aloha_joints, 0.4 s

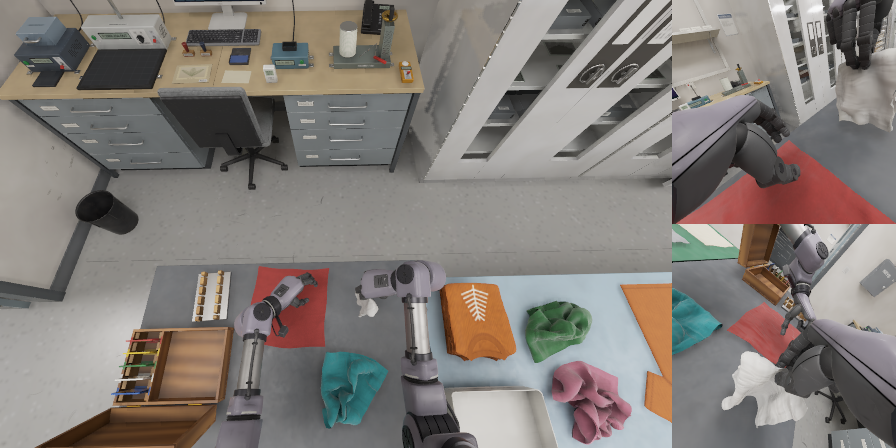R joints -5 -8 104 35 -98 -85, 345 -106 961, 0 9 -100, 1 100 9, 0, tips 15 42 123, 21 55 125, 5 53 125, -12 43 56, -28 40 51. L joints -13 -4 92 54 -48 -51, 374 82 890, 8 -47 -88, -86 42 -30, 43, tips 15 -18 124, 23 -76 125, 5 -76 125, -11 -40 66, -27 -37 59. Torso joints 687. Base. Camera 220 -2 1777, 41 -1 -91, -3 -100 0
[-0.233, -0.076, 1.600, 0.934, -0.833, -0.887, 0.45, 0.015, -0.018, 0.124, 0.023, -0.076, 0.125, 0.005, -0.076, 0.125, -0.011, -0.040, 0.066, -0.027, -0.037, 0.059, -0.079, -0.138, 1.815, 0.608, -1.702, -1.476, 0.00, 0.015, 0.042, 0.123, 0.021, 0.055, 0.125, 0.005, 0.053, 0.125, -0.012, 0.043, 0.056, -0.028, 0.040, 0.051, 0.687, 0.000, 0.000, 0.000]

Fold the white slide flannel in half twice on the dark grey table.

[-0.233, -0.076, 1.600, 0.934, -0.833, -0.887, 0.45, 0.015, -0.018, 0.124, 0.024, -0.076, 0.125, 0.005, -0.076, 0.125, -0.012, -0.040, 0.065, -0.027, -0.037, 0.059, -0.077, -0.157, 1.841, 0.599, -1.729, -1.462, 0.00, 0.018, 0.063, 0.113, 0.020, 0.044, 0.121, 0.005, 0.043, 0.119, -0.012, 0.042, 0.057, -0.027, 0.040, 0.051, 0.687, 0.000, 0.000, 0.000]
